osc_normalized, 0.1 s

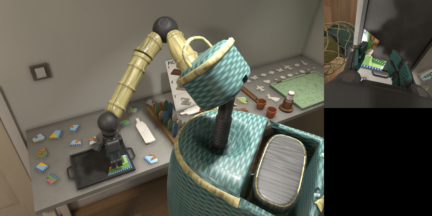R 533 -53 59, 0 0 -100, 80 -59 0, 63. Base. Camera -81 582 1057, 38 -68 -63, -87 -49 -1

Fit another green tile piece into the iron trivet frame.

[0.068, -0.135, 0.008, 0.000, 0.013, 0.030, -0.22, 0.000, 0.000, 0.000]
